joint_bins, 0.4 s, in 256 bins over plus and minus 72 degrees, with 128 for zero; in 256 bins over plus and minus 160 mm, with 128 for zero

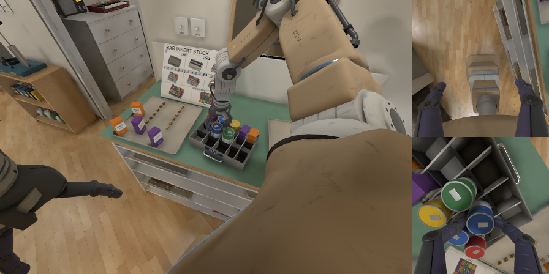R joints -53 132 8 102 -32 5 74, 370 -499 91, 12 -8 -99, 52 86 -1, 47, tips 0 -32 146, 0 31 146. L joints 123 -3 -87 102 -84 32 -73, 283 24 310, 0 0 -100, 0 -100 0, 126, tips 0 75 146, 0 -74 147. Torso joints 502. Base. Head -50 48. Camera 72 -63 609, 43 -51 -75, -77 -64 0

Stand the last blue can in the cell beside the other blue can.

126 128 129 127 129 128 128 92 128 117 130 128 143 132 128 128 128 128 128 128 128 255 128 128 128 128 128 128 128 128 128 128 128 128
